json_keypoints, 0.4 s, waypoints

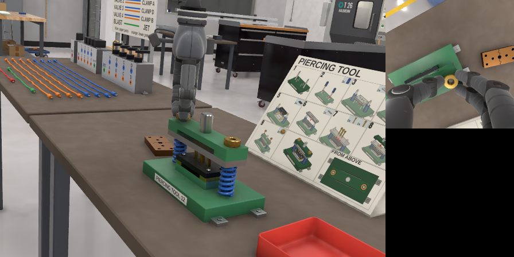R 786 -176 151, 1 1 -100, 35 94 1, 18, tips 0 -21 175, 15 19 177, -15 21 178. Base. Camera 427 -1002 360, 41 87 -27, 91 -40 10
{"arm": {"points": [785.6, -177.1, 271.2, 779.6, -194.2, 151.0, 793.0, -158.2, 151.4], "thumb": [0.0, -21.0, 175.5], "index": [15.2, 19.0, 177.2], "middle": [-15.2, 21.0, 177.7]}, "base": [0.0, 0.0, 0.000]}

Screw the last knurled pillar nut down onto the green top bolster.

{"arm": {"points": [786.0, -176.4, 271.1, 775.6, -180.6, 151.1, 797.2, -170.2, 151.2], "thumb": [0.0, -13.9, 173.3], "index": [15.2, 15.6, 176.2], "middle": [-15.2, 16.7, 176.5]}, "base": [0.2, 0.3, 0.000]}
